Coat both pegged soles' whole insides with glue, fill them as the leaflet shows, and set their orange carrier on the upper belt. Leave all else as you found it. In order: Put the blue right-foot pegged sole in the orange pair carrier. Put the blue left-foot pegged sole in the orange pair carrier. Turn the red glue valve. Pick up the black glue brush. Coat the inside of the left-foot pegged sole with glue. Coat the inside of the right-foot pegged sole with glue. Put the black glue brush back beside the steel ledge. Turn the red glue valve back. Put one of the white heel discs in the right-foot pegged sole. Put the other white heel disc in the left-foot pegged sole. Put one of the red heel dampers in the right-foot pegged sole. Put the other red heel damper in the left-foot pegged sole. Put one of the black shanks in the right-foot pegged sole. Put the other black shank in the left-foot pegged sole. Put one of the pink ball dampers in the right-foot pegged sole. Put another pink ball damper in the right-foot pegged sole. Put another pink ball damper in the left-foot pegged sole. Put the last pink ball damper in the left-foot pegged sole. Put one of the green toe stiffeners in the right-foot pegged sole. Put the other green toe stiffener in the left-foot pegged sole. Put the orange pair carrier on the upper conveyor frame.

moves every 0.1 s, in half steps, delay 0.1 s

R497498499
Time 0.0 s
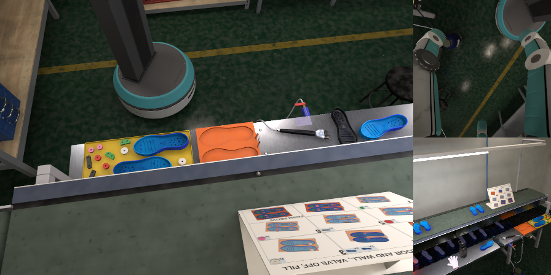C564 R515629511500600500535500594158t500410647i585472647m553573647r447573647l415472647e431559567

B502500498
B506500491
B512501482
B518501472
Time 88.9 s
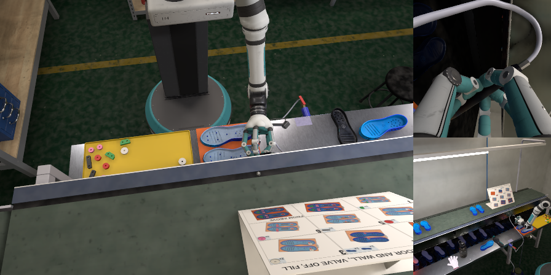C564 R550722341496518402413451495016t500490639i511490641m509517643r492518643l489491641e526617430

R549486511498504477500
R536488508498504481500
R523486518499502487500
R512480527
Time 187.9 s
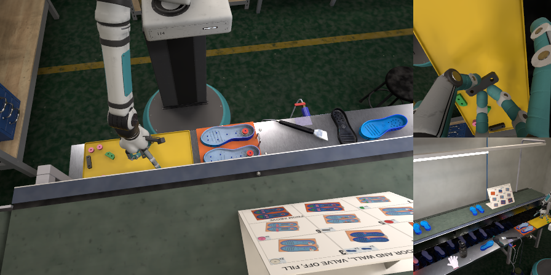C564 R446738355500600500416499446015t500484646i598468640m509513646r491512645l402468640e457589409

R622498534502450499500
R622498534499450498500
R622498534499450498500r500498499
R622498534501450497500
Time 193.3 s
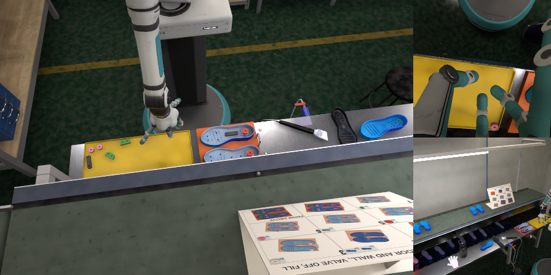C564 R457738378501599513584506446028t500478646i613463629m513518647r487518647l387463629e460584413

R366500502507454497500
R367500501507454495500
R367500501507454495500
R366500502507456495500
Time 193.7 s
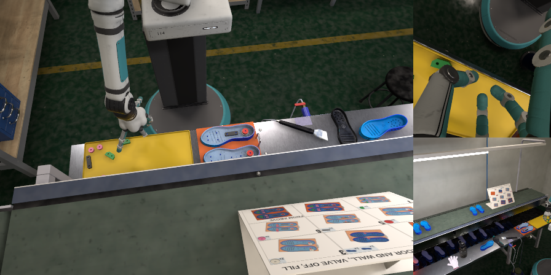C564 R432738379501598517596504474028t500478646i611464631m513518647r487518647l387464629e448586413

R366500502506456493500i502499498
R367500501506454493500
R369510501508454492500
R378522501508458492500i501500499
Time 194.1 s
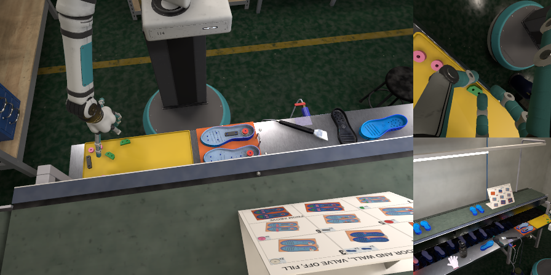C564 R403738379501598522600498507028t500478646i612463630m513518647r487518647l387464629e433593415

R409536503504468494500
R446544502503480497500
R478540501503490501500
R496528500
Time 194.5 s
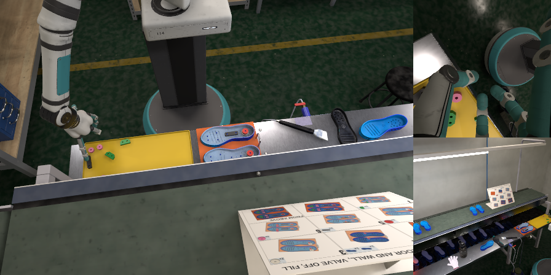C564 R383746379501596526595491531028t500478646i611464631m513518647r487518647l387464629e421607412

R503516501
R501508502498500501500
hold
R503500503l501500501
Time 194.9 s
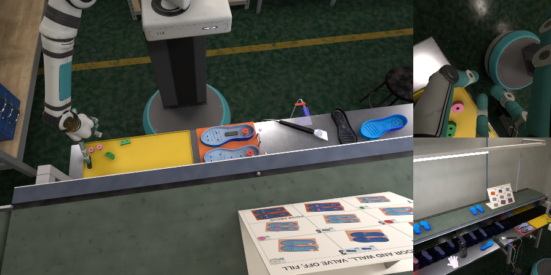C564 R382750379500597526595492532028t500478646i611464631m513518647r487518647l386464628e421608412

R510500498
R517500495
R522498495
R520498496l502500502
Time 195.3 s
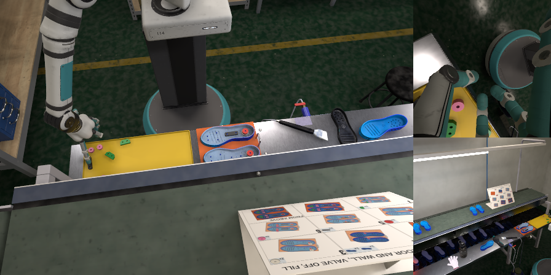C564 R384750378500597525595492531028t500478646i611464631m513518647r487518647l386463628e422608411

R512500497
R504498500l502501502
R503488501l501501501
R503474501
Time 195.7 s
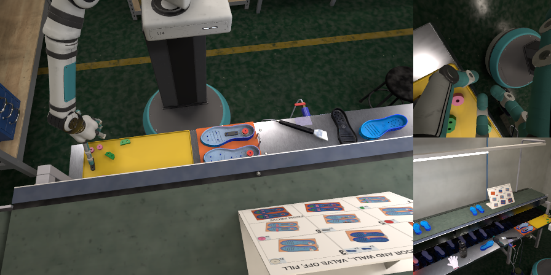C564 R387750377500597525595492531028t500478646i611464631m513518647r487518647l387462629e423607411

R499462494l501501501
R500458480498500501500l500501500
R499468439489500500500l499500500
R498482400480502500500
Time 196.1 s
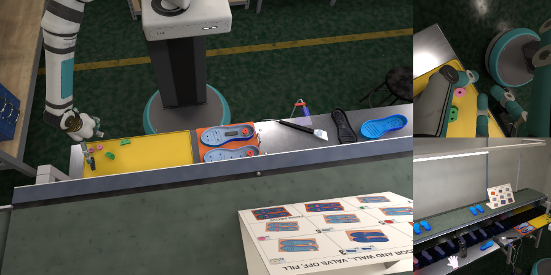C564 R387742374499597524595493532028t500478646i611464631m513518647r487518647l388464630e425604411

R496492382471502499500
R495494384469502498500
R497502408476502500500
R498510435483502501500
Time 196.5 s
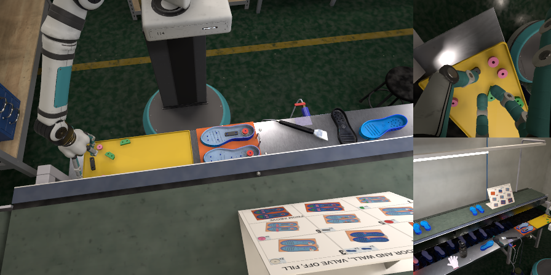C564 R386741348500600506595498531028t500478646i611464631m513518647r487518647l388464630e426610407

R501510467
hold
hold
hold
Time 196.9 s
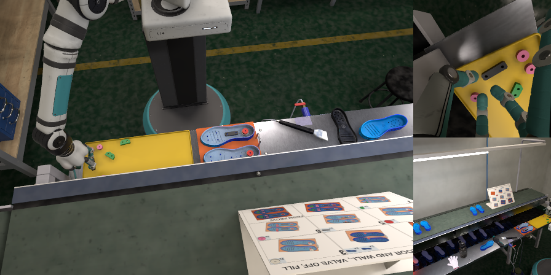C564 R386743342500600501595500531028t500478646i611464631m513518647r487518647l388464630e426612406

hold
hold
R503498503
hold
hold
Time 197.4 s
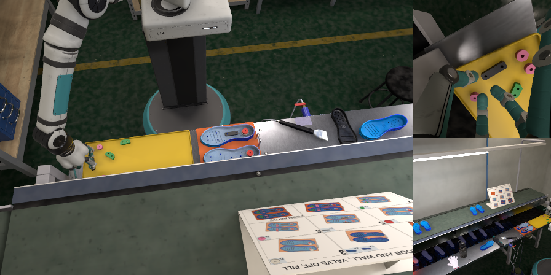C564 R386743342500600500595500531028t500478646i611464631m513518647r487518647l388464630e426612406

hold
R504512514
R507528525500502500500
R509544531500504500500
R507548525
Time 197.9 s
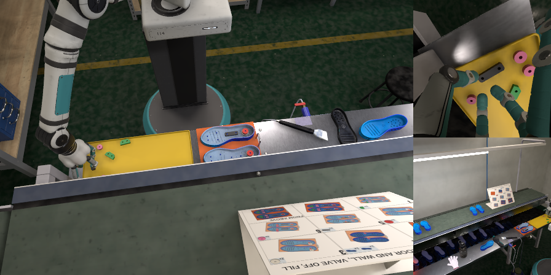C564 R387746344500600500595500530028t500478646i611464631m513518647r487518647l388464630e426612406

R505540515
R501522508t500501500m499498500r501498500
R501506502t500504500m497496500r503496500
Rt500504500m497496500
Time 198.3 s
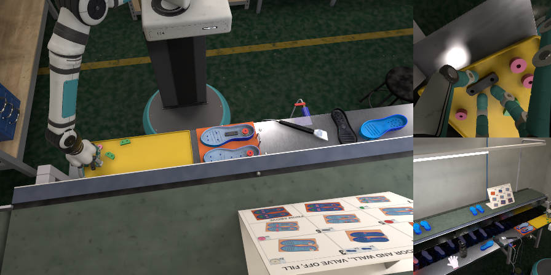C564 R387754348500600500596500529026t500478646i611464631m512517647r488517647l388464630e425616405

Rt500504500m497496500r503496500
R502502504t500504500r502497500
Rt500502499i501500499m499498499r501498499
R501498502t500504498i499500501m498497498r502497498l502500501
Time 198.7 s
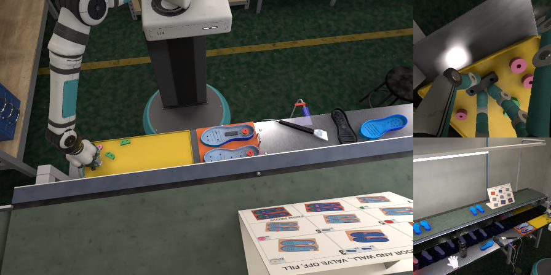C564 R387754348500600500596500529016t500483647i611464631m509513647r491513647l388464630e425616405

R502478504i497501503l504501503
R508452503i496501503l504501504
R529426502498490501500i496501504m498497499l502501502
R559418505500478500500
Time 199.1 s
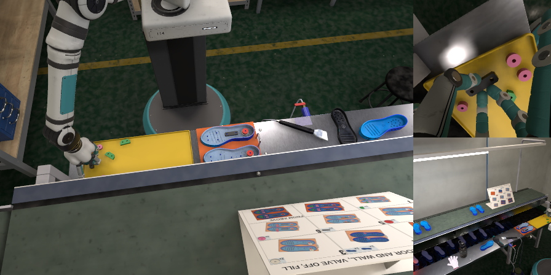C564 R390746348500600500595500532015t500483646i607465635m509512646r491512646l394466636e427608407

R591440504500470500500i497501503l501500501
R613474505502466499500
R625494506502466499500
R625498506500466500500
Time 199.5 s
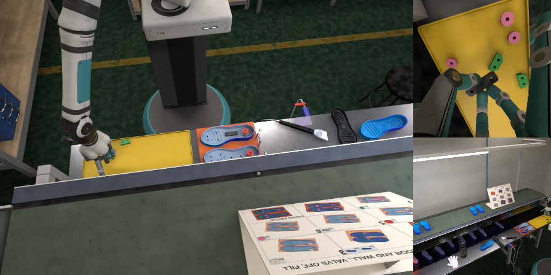C564 R412738349500600500585500553015t500483646i604466637m508512646r491512646l395466636e440597408

R623498507499466498500
R623498507499466498500
R623498507499466498500
R625498506500466500500
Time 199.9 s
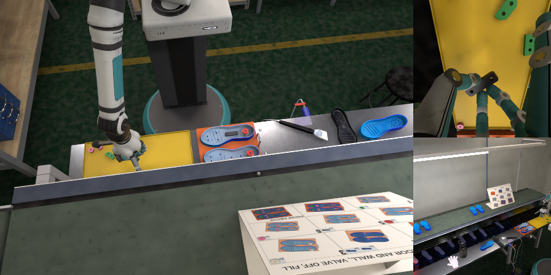C564 R439738350500600500568501573015t500483646i604466637m508512646r491512646l395466636e453592407

R623498507502466499500
R623498507501466497500
R623498507499468498500
R623498507499468498500
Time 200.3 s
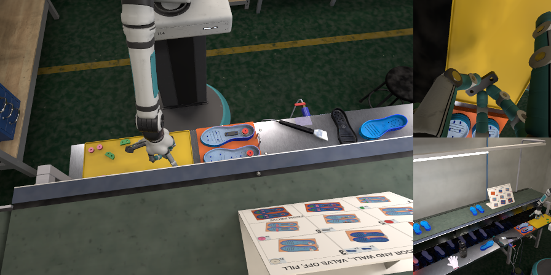C564 R466738351499600500548500588015t500483646i604466637m508512646r491512646l395466636e468590407

R622498505499466498500
R622498505499466498500m499496498
R622498505502466499500
R621498508502466499500
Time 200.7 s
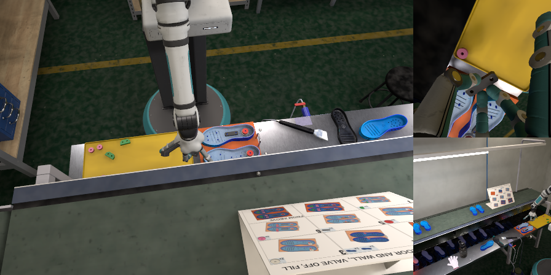C564 R493738352499600500524500597015t500483646i604466637m509512646r491512646l395466636e483590408

R621498506499466498500
R621500506499466498500t500504498r500498500
R621504506499466498500
R614512507501468497500
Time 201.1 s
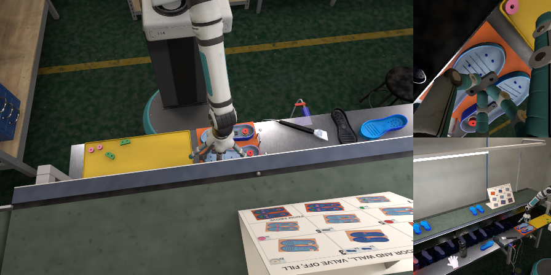C564 R520739354499600500498500600015t500483646i604466637m509512646r491512646l395466636e497593409

R587524505501476497500
R554532503499486498500
R522522501499494498500
R505506502
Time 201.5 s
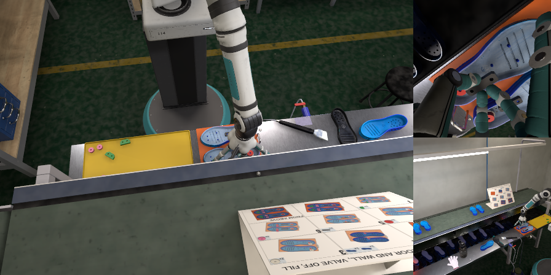C564 R534744354499600500486500599015t500483646i604466637m509512646r491512646l395466636e505600408

hold
hold
hold
hold
R496498500
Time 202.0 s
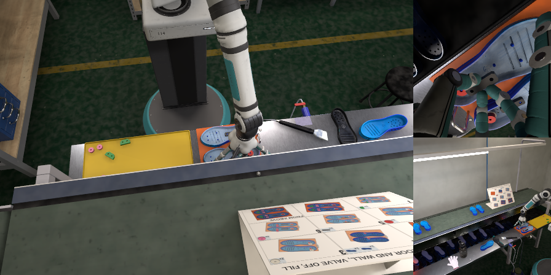C564 R534744354500600500486500599015t500483646i604466637m509512646r491512646l395466636e505600408

R494498501
hold
hold
hold
R490508498
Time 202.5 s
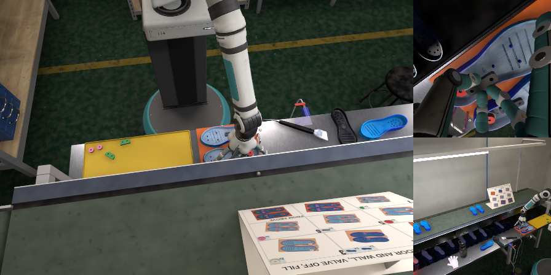C564 R533744354500600500486500599015t500483646i604466637m509512646r491512646l395466636e505599408

R484518494500502500500
R487518495
R493514499
R496510502
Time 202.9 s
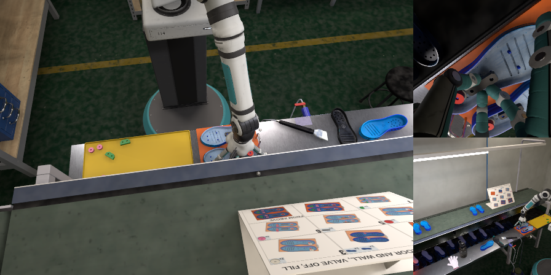C564 R531748353500600500487500599015t500483646i604466637m509512646r491512646l395466636e505602406

R498508501
R498504501
R497502503
R497500503
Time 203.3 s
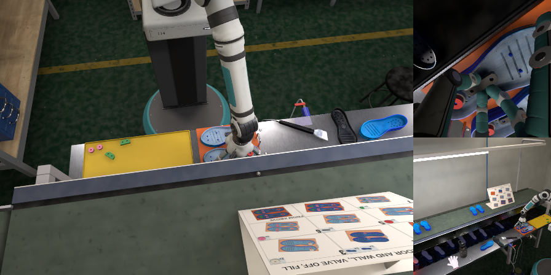C564 R531750353500600500487500599015t500483646i604466637m509512646r491512646l395466636e505603405

hold
hold
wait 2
R499500503
hold
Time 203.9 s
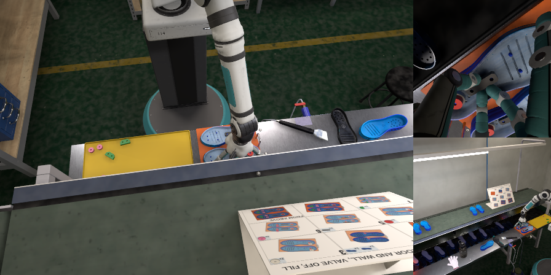C564 R531750353500600500487500599014t500483646i604466637m509511646r491512646l395466636e505603405

hold
Rt500503499m499498499r501500500
R496502502t500501500m500499500r500500499
Rt500500499m500501500r499500500
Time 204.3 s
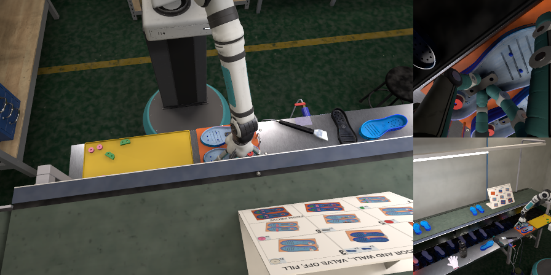C564 R531750353500600500487500599014t500483647i604466637m509511646r492511646l395466636e505603405

Rt500500499r499501500
R499500503t500499500m501501500r499502501
R499498503t500498500m501501500r499503501
R499494503t500497500m502502500r498504501
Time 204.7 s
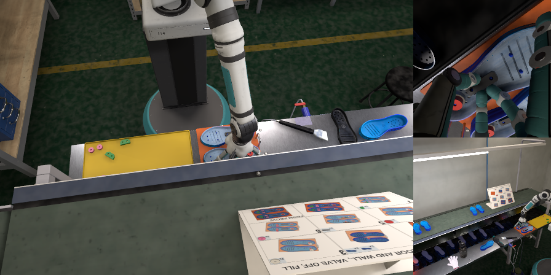C564 R531750353500600500487500599015t500482646i604466637m509512646r491510645l395466636e505604405

R498488501t500498500m501501500
R496468502t500494500m503504500r495508501l499500500
R489450500500504500500t500496501i505499496m504505501r495507501l496499496
R465446496500530500500i507498494r497504501l495499495
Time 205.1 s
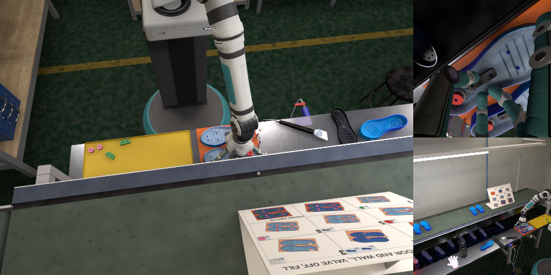C564 R531744353500600500488500599027t500477646i605466636m512516646r487517646l395466636e503599407

R438456494500556500500i507498494m502503500l493498494
R424472492500572500500i505498495
R422488492500578500500l493498494
R422496492500578500500l497499497
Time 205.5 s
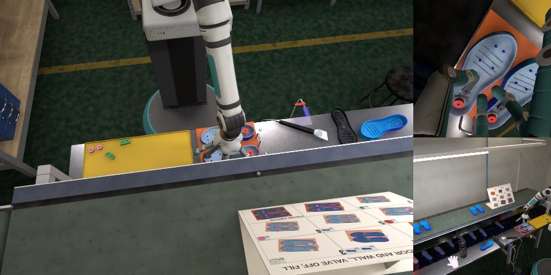C564 R518738351500600500529500596031t500476647i611464631m514519646r486519647l390464632e497594409

R422498491500578500500i501500499
R420498491500580500500l499499499
R421498493500580500500l497499497
R421498493500578500500l497499497
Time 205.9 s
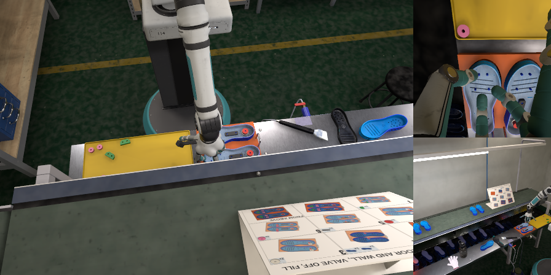C564 R501738349501600500578500562031t500476647i612464629m514519646r486519647l389464631e488592407

R421498493501578502500l499500499
R421498493501578502500l499500499
R422498491500578500500
R422500491500580500500l498499498
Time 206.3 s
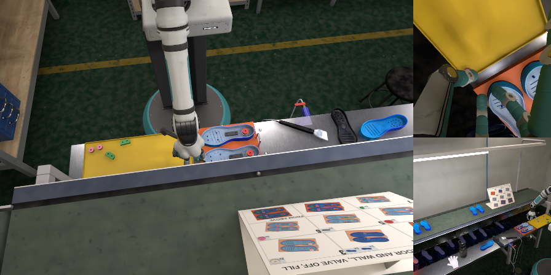C564 R483738347501600500600499501031t500476647i612464629m514519646r486519647l389464631e477592405

R422500492500580500500
R421498493501578502500
R421498493501578502500l499500499
R422498492500578500500
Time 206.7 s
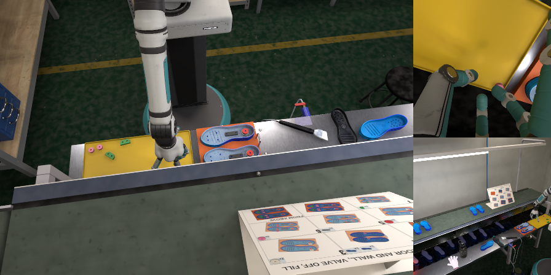C564 R466738345500600501583500444031t500476647i612464629m514519646r486519647l387463629e467593404

R422498492498580501500
R422498492498580501500
R422498491500578500500l498499498
R422498491500578500500
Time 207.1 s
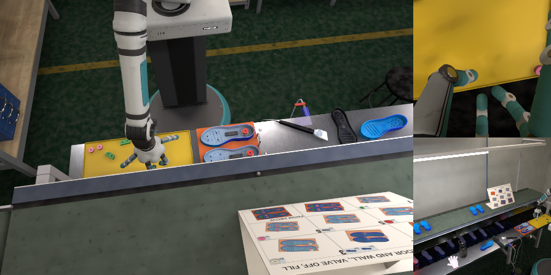C564 R449738343501600500537500407031t500476647i612464629m514519646r486519647l389464631e458594404

R422500492501578502500
R423498494501580502500
R422498492500580500500
R422498492500578500500
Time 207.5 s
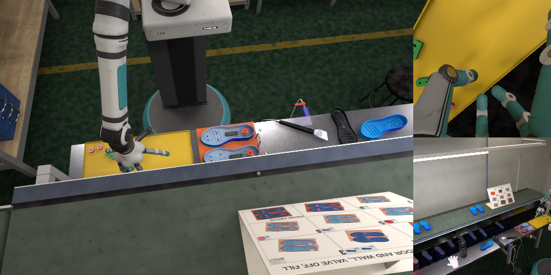C564 R434738341500600500486500401031t500476647i612464629m514519646r486519647l387463629e452596404

R422498492500578500500
R422498492498580501500
R422500492498580501500
R424504492501578502500
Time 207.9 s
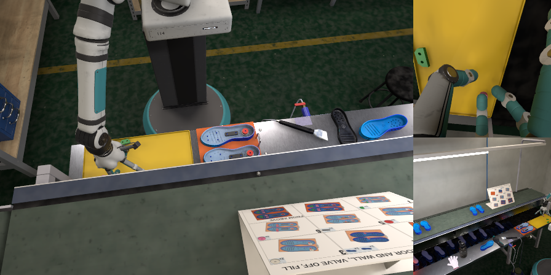C564 R415738339501600500427500431031t500476647i612464629m514519646r486519647l387463629e441601404

R428510495501574502500
R441518495500558500500
R459522496498536501500
R480516500498516501500
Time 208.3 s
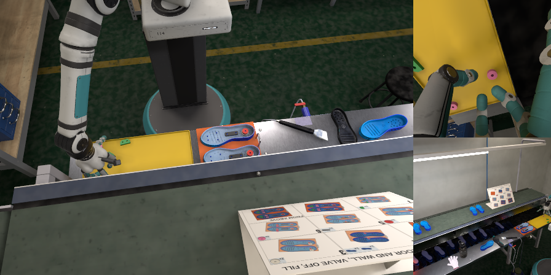C564 R403741337501600500406501466031t500476647i612464629m514519646r486519647l387463629e436607403

R495504502
hold
hold
hold
hold
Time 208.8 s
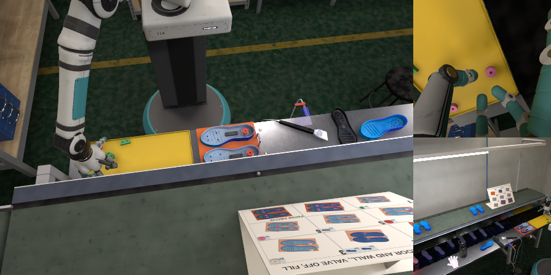C564 R401743337500600500405500470031t500476647i612464629m514519646r486519647l387463629e434609403

R504496500
hold
hold
hold
R497514493
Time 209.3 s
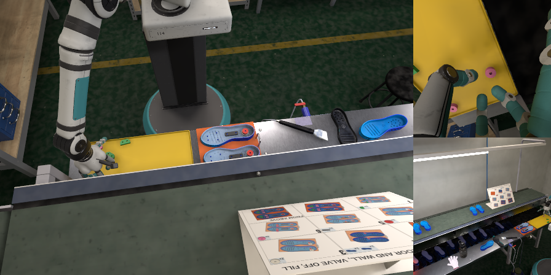C564 R402743337500600500405500470031t500476647i612464629m514519646r486519647l387463629e434609403

R494530485
R495546483
R494550487
R498538495
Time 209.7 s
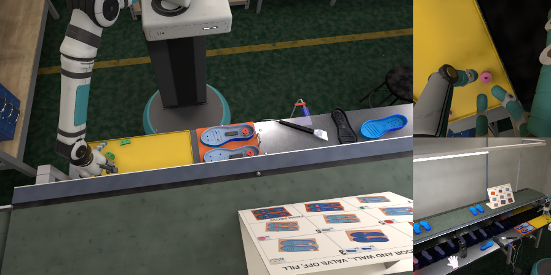C564 R401750334500600500405500470031t500476647i612464629m514519646r486519647l387463629e433618399

R499518498t500503500m499499501r502498500
R500506500t500506500m497497501r504495500
Rm497496500
R502502504t500505500m496495500r503496500
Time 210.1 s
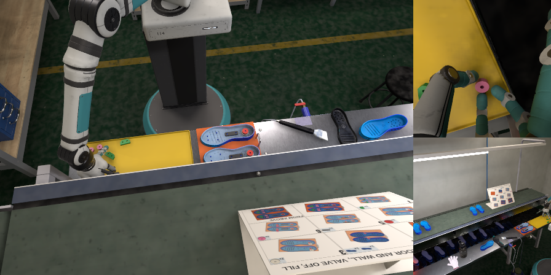C564 R400754333500600500405500470024t500480647i612464629m512517647r488516647l387463629e432621399

Rt500503498m498497498r502498498l501500501
Rt500505498i496501503m498497498r503496498l504501503
R502498504i495502505l506502505
R503478503i495502504l506502505
